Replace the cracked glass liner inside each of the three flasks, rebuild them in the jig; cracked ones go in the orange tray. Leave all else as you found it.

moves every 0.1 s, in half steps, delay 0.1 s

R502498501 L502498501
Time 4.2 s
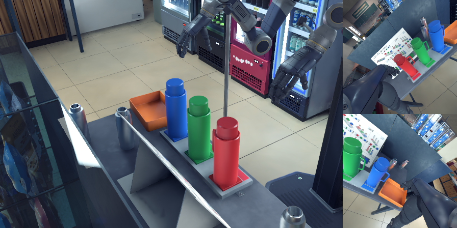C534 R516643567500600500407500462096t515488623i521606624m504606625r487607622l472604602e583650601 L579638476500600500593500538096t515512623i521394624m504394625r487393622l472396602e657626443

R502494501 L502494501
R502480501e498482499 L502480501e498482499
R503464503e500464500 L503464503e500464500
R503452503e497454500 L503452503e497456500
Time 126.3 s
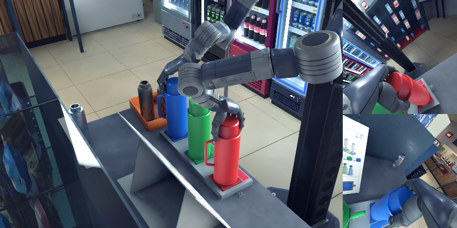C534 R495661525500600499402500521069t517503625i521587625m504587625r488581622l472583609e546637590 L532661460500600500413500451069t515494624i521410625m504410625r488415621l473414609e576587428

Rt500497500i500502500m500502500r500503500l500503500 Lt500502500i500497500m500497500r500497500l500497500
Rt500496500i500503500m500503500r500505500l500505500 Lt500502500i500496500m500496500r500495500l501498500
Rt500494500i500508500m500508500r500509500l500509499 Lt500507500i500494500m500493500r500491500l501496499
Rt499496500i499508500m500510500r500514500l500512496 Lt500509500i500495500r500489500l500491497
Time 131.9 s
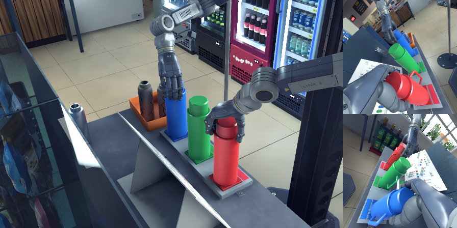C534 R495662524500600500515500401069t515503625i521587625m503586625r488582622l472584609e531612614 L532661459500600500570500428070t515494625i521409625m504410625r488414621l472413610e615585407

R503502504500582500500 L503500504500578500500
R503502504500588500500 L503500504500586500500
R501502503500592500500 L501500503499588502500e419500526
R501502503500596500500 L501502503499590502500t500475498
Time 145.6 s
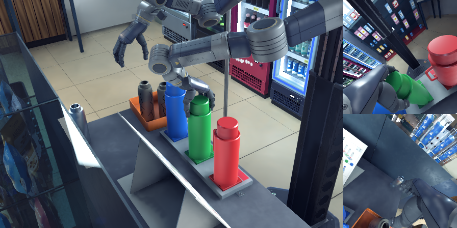C534 R459638544500600500412500453078t515500624i521594625m504593625r488594622l472594607e532619607 L513662492500600500411500455068t514491625i521408625m504409625r488417622l472415609e557591462

Le504522509
Le504522511
hold
hold
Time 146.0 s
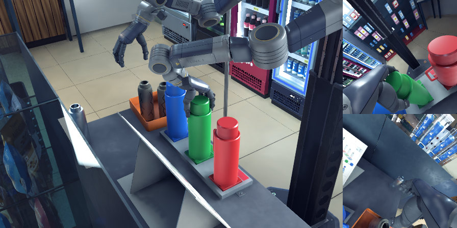C534 R459638544500600500412500453078t515500624i521594625m504593625r488594622l472594607e532619607 L513662492500600500411500455068t514491625i521408625m504409625r488417622l472415609e559596462

hold
L505500498500476500500
L505500498500450500500
L504500500502426501500t509447483i498534496r500508499
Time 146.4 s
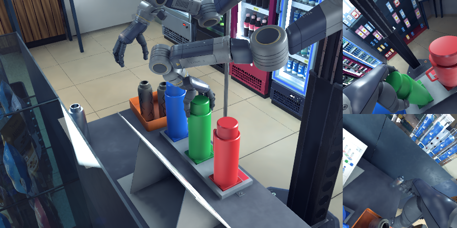C534 R458638544500600500412500453078t515500624i521594625m504593625r488594622l472594607e532619607 L513662492500600499414500449068t511491624i522409625m505409625r488417622l472415609e560597460

L504500500502408501500t513447483r500508499
L502502501502400501500
L504502502500398500500t512447482m499521497r500498500
L504502500501400498500t508446482r500495500
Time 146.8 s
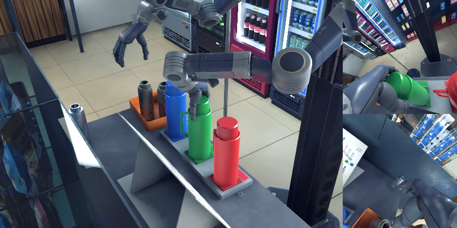C534 R459638544500600500412500453078t515500624i521594625m504593625r488594622l472594607e532619607 L513662492499600499460499408068t515492625i522409625m504410625r487420621l472415609e571607445

L506502501503400499500e582550457
L505502503502400501500t504447482m501518497r500503500
L505502503500402500500r500507500
L504502504500402500500
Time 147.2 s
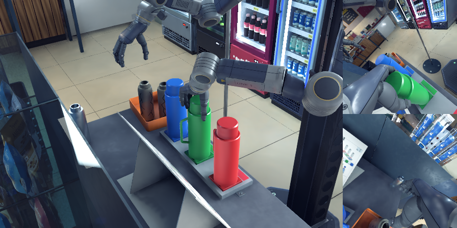C534 R459638544500600500412500453078t515500624i521594625m504593625r488594622l472594607e532619607 L513662492500600499534499406067t518492625i521409625m503410625r487416621l472415609e589618435

L504502504502402501500t503447482m501519497r500497500
L504502506502402501500
L504502506500402500500
L504502504500402500500r500502500
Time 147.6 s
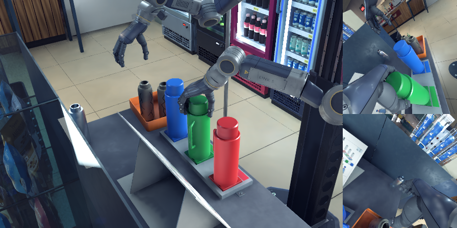C534 R459637544500600500412500453078t515500624i521594625m504593625r488594622l472594607e532619607 L514662492500600500589500454067t516492625i521409625m504410625r487418621l472415609e600628438

R502500501 L503502504500400500500r500506500
L501502503500400500500e461510554
L501502503499402502500r500497500
L502502501499402502500
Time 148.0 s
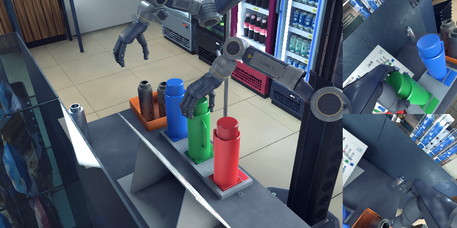C534 R459638544500600500412500453078t515500624i521594625m504593625r488594622l472594607e532619607 L514661492500600501596499527067t516492625i521409625m504410625r487420622l472415609e597634450

L502502501500404500500e434480559
L501502503498416499500t504447482r500503500
L502502501498432499500t503458490i499525498m500514498r500505500
L502502501500458500500t501485499i500509500m500505500r500501500
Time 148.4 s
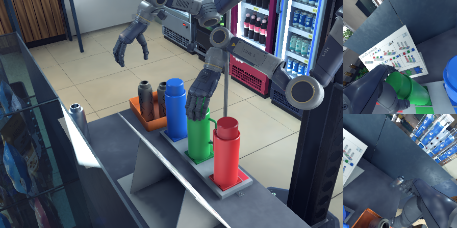C534 R459638544500600500412500453078t515500624i521594625m504593625r488594622l472594607e532619607 L514661492500600500556500583067t515492624i521409625m504410625r487417621l472415609e585631462

L503502499500480500500t501501500i500499500m500499500r500497500l500499500
Lt501502500i500498500m500498500r500495500l500498500
Lt501502500i500497500m500497500r500495500l500497500
Lt501502499i500496500m500496500r500495500l501498500
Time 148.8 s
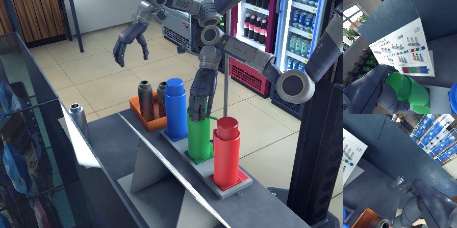C534 R459638544500600500412500453078t515500624i521594625m504593625r488594622l472594607e532619607 L514662492500600500538500593072t514495624i521408625m504408625r487416622l472414609e581629467

Lt501514499i500493501m500489500r500489500l501493498
Lt501514499i500491500r500489500l500492497
Lt500509500i500496500m500495500l499492497
L503498499500502500500t500499501i500502500m500502500
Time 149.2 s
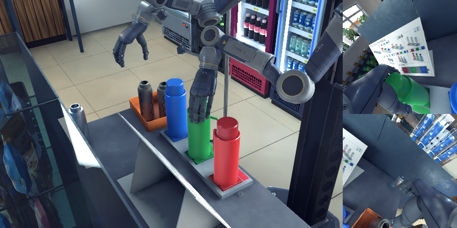C534 R459638544500600500412500453078t515500624i521594625m504593625r488594622l472594607e532619607 L514662492500600500538500592093t515507624i521399626m504399625r487405622l473407608e581629467

L503492499500514500500t500495501i500505500m500505500l500498499
L503488499500534500500
L503492499500564500500e533512452
L504498497500590500500e555518436
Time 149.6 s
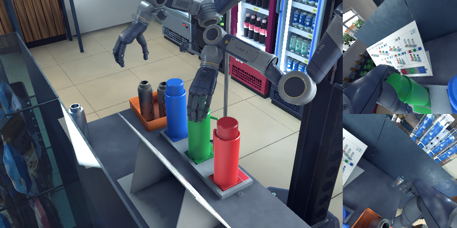C534 R459638544500600500412500453078t515500624i521594625m504593625r488594622l472594607e532619607 L513661492500600500550500587088t516505624i521403626m504402625r487403622l472402606e583630464

L505500498502602501500
L504498500502604501500e564510440
L503498499500604500500
L503500499500602500500e534486441
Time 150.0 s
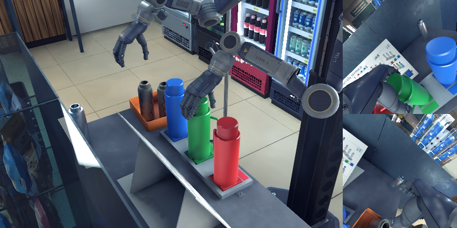C534 R459638544500600500412500453078t515500624i521594625m504593625r488594622l472594607e532619607 L514660492501600500595499531087t515504624i521403625m504402625r487403622l472402606e596633451

L502500501502602501500
L501498498502604501500
L502498496502602501500t500499500
L502498496502598501500
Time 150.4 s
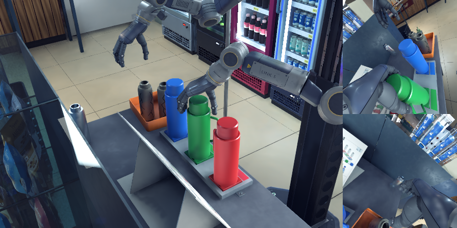C534 R459638544500600500412500453078t515500624i521594625m504593625r488594622l472594607e532619607 L514661492500600499589499454087t515504624i521403625m504402625r487403622l472402606e600628439

L501498498503600499500
L502496501501602498500
L501496503500604500500
L501498503502604501500
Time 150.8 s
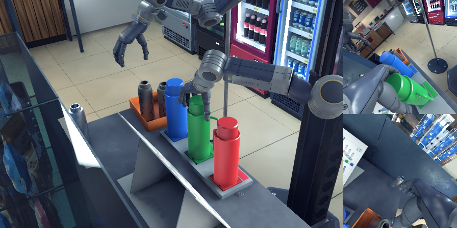C534 R459638544500600500412500453078t515500624i521594625m504593625r488594622l472594607e532619607 L514661492501600499532499405086t516503624i521403625m504402625r487403622l472402606e588617435

L502498501502604501500e411440551
L503498499500604500500
L503498499500604500500
L504498502502600501500t499497500i500504500m500503500r500503500l500499499
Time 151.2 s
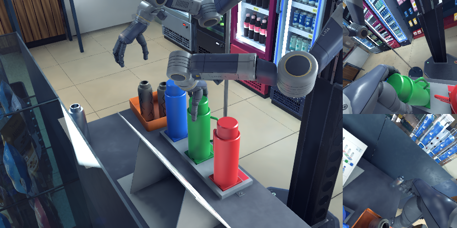C534 R459638544500600500412500453078t515500624i521594625m504593625r488594622l472594607e532619607 L514661492500600500454500411086t516503624i521403625m504402625r487403622l472402606e570605446

L504500500499576502500t499495500i500505500m500505500r500505500l500499500
L504506497499550502500i500505500m500505500r500505500l500502501
L504506496500526500500t500495500i500505500m500505500r500505500l500510504
Lt500496500i500505500m500505500r500505500l500501500
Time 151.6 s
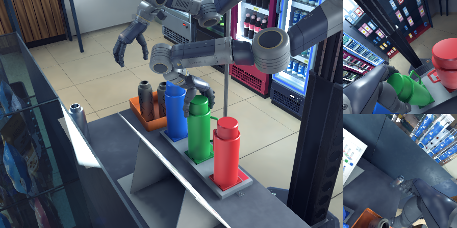C534 R458638544500600500412500453078t515500624i521594625m504593625r488594622l472594607e532619607 L513661493500600500413500451077t515499624i521407625m504407625r487407622l472402605e559598461

Lt500499500i500505500m500505500r500505500l500501501
Lt500501500i500501500m500505500r500505500l500506501
Lt501496500i500502500m500501500r500505500
Lt501485501i500506501m500502500
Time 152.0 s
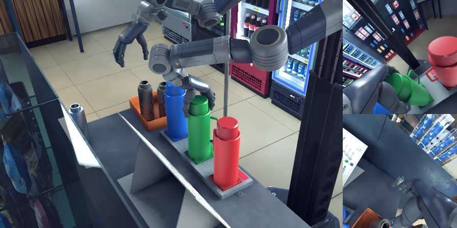C534 R459638544500600500412500453078t515500624i521594625m504593625r488594622l472594607e532619607 L514661492500600500411500455073t514498624i521411625m504412625r487413622l472407608e559597463

L505500498t502475499i500512500m500504499
Lt501474498i500514500m500507499
Li500515499
Li499516500m501508500l500501500
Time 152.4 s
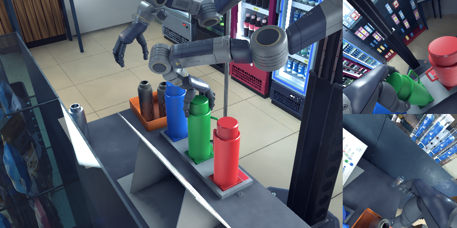C534 R458638544500600500412500453078t515500624i521594625m504593625r488594622l472594607e532619607 L513661492500600500411500454069t514494625i521410625m503411625r487416622l472414609e559597463

Lt502476498
hold
L505500498500490500500
L505500498500468500500e511508470
L505500498500442500500
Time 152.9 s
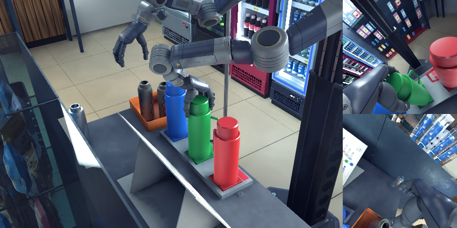C534 R459638544500600500412500453078t515500624i521594625m504593625r488594622l472594607e532619607 L513661492500600500414500449069t514494625i521411626m504411626r487416622l472415609e559598462

L505502498500420500500
L505500498500408500500
L505500498500402500500e575550423
L505502498499400502500
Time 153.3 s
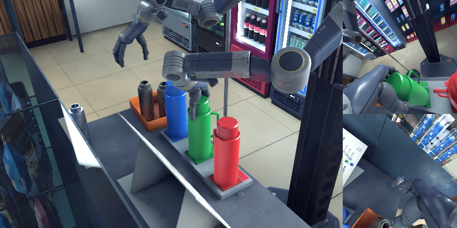C534 R459638544500600500412500453078t515500624i521594625m504593625r488594622l472594607e532619607 L514661492500600500460500409069t513494624i521411626m504411625r487416622l472415609e569605447

L504502500499402502500t505476498m500508499
L504502500500402500500e581548465
L504502500500402500500
L504502500500402500500
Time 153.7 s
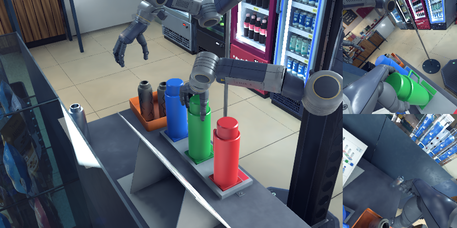C534 R459638544500600500412500453078t515500624i521594625m504593625r488594622l472594607e532619607 L514661492500600499533499406069t514494624i521411626m504411625r487416622l472415609e587616435

L504502500500402500500
L504502500499402502500
L504502502499402502500
L504502502500400500500
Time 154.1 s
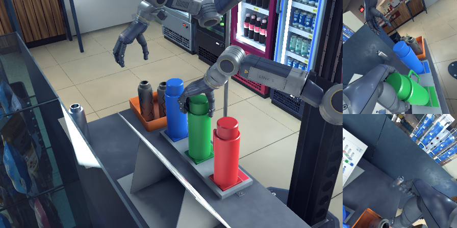C534 R459638544500600500412500453078t515500624i521594625m504593625r488594622l472594607e532619607 L514661492500600500588500453069t514494625i521410626m504411625r487416622l472415609e599626436

L502502501498400499500
L502502501498402499500e469518556
L504502502498402499500
L504502502498402499500
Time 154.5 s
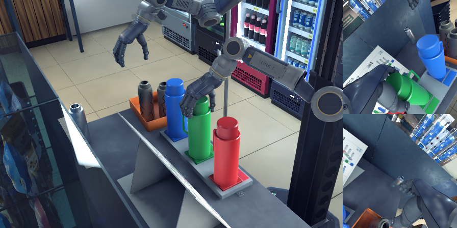C534 R459638544500600500412500453078t515500624i521594625m504593625r488594622l472594607e532619607 L514661492500600501597500525069t514494625i521410626m504411625r487416622l472415609e598633447

L504502502498400499500e436486560
L503502499498408499500
L502502501498422499500
L504502502498442499500t502487500i500509500m500504500
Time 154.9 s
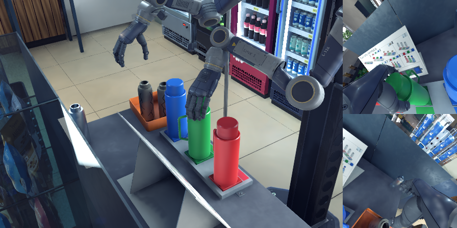C534 R459638544500600500412500453078t515500624i521594625m504593625r488594622l472594607e532619607 L514661492500600501557500582069t514494625i521411626m504411625r487416622l472415609e586631460

L504502500500466500500t500499500i500501500m500501500
L504502497500486500500t500501500i500499500m500499500r500498500l500498500
Lt500502500i500498500m500497500r500497500l500497500
Lt501503500i500496500m500496500r500495500l500496500
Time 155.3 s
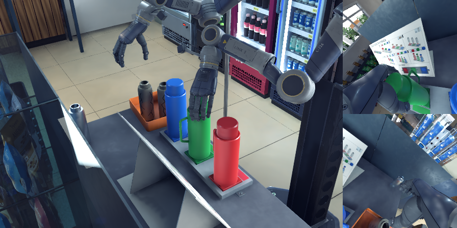C534 R459638544500600500412500453078t515500624i521594625m504593625r488594622l472594607e532619607 L514661492500600500538500593072t514496624i521409625m504410625r487415622l472414609e581629466

Lt501507500i500493500m500493500r500490500l501495499
Lt501507500i500495500r500489500l501492498
hold
Lt500501500l500495498
